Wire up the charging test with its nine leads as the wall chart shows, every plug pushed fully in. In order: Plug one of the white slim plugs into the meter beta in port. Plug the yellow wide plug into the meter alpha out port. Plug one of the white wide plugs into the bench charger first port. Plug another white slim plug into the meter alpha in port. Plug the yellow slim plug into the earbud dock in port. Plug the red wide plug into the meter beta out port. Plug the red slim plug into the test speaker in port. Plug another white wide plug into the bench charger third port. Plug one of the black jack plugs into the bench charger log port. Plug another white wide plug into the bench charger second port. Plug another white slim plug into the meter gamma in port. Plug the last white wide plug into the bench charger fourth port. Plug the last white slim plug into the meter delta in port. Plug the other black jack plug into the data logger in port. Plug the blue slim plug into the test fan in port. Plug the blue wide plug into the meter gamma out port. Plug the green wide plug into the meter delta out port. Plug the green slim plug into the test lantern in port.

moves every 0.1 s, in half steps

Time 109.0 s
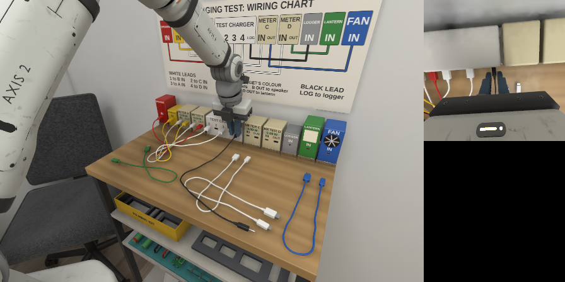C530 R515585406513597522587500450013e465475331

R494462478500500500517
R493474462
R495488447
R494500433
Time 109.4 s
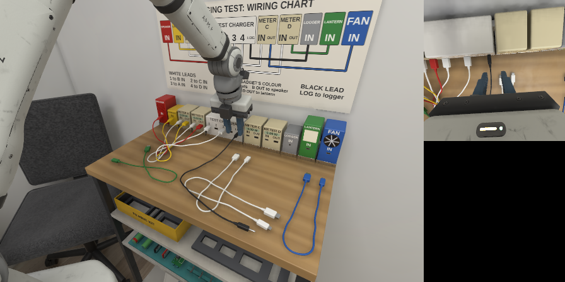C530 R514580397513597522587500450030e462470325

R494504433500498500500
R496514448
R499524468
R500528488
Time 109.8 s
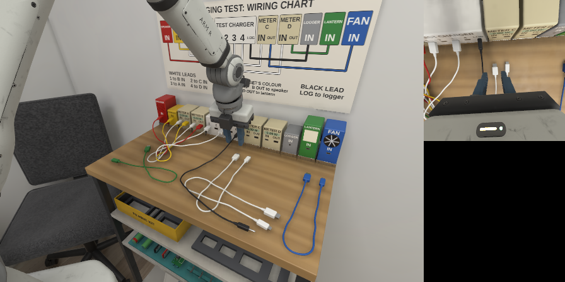C530 R513583388513597522587500451030e462467319

R500522496
hold
R500504500
hold
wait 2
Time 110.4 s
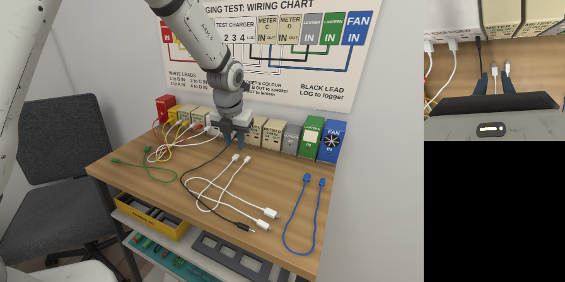C530 R513585388513597522587500451030e463468320

R500512500
R500526500
R499538498
R499538498500502500500
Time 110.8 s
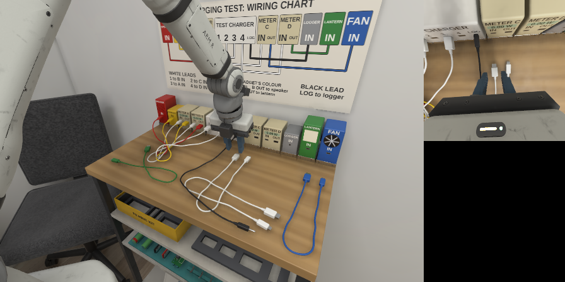C530 R513590388513597522587500451030e464469322

R499532498
R500526500
R500520500
R501514502
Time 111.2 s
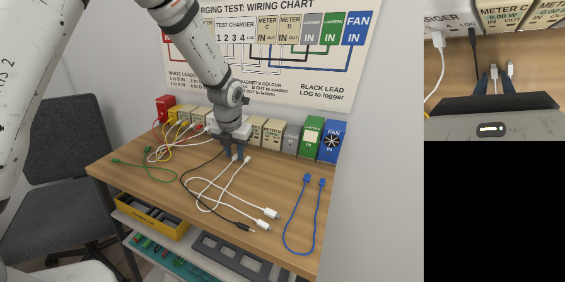C530 R513596388513597522587500450030e466472325

R500508500
R500506500
hold
hold
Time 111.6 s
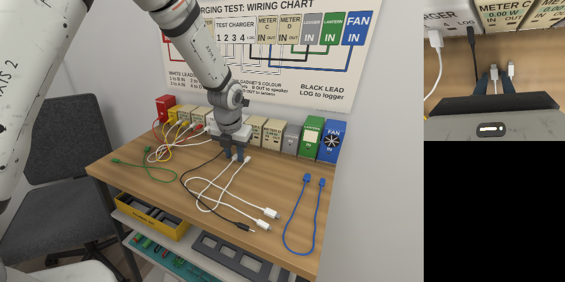C530 R513597388513597522587500450030e466472325

R502502499500500500470
hold
hold
hold
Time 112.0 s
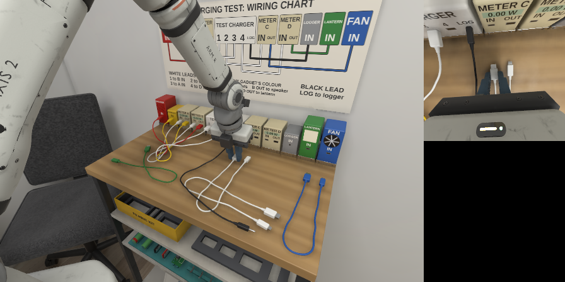C530 R513597388513597522587500450016e467472325

hold
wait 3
R500490500
R500474500
R501446502
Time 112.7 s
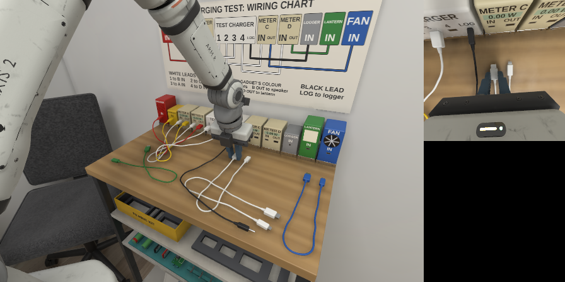C530 R513595388513597522587500450016e466471324

R499428503
R490430511
R479446523
R463470542
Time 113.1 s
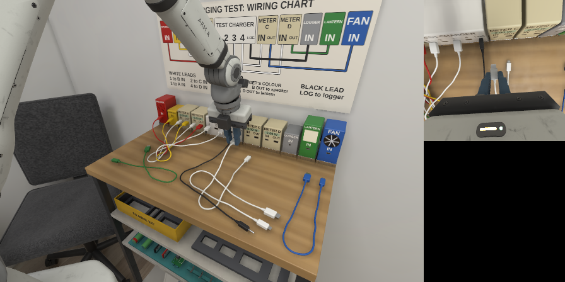C530 R511582390513597522587500450016e461466320

R450488559
R438500571
R435504578
R444512572
